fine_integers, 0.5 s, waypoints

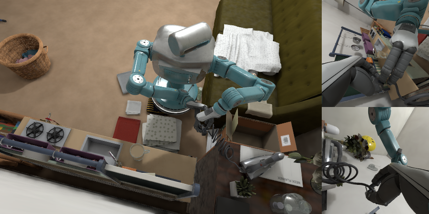R 602 189 906, 95 31 -9, -12 60 79, 30, tips 15 24 125, 21 69 125, 4 70 125. L 641 188 926, 38 19 -90, -26 96 9, 16, tips 15 -29 124, 21 -60 125, 4 -60 125. Camera 1023 14 1798, -46 -6 -89, -23 97 5
60174,18863,90610,5166,16736,9243,3044,1542,2449,12466,2103,6939,12540,422,7047,12497,64132,18760,92574,-3356,26975,1990,1613,1531,-2901,12408,2063,-6032,12469,440,-5995,12526

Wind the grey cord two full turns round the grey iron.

60711,18990,90560,5139,16747,9193,2765,1549,2529,12452,2102,6859,12519,423,6876,12496,64098,18750,92652,-3371,26977,2008,137,1631,-5601,11408,2006,-4502,11837,440,-4895,12026
